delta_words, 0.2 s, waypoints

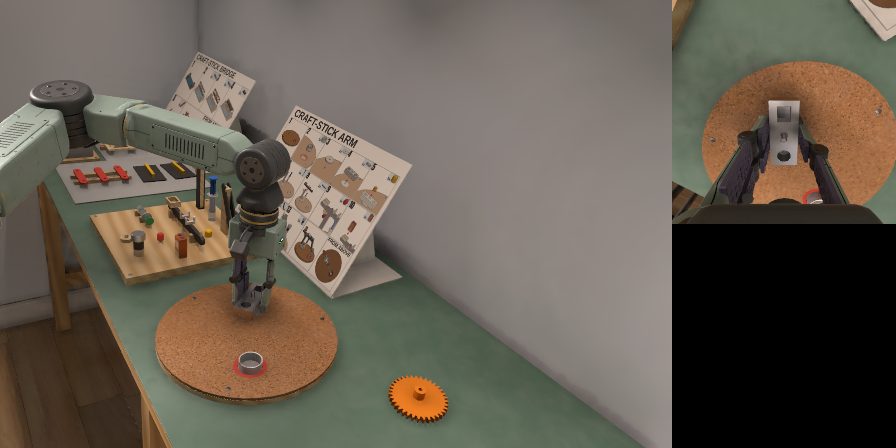R -77 535 777, 0 100 0, 96 0 -27, 34. Base. Camera 560, 6 44 90, 99 -13 0

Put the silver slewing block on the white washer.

R right 1 near 1 open 13 B500500500
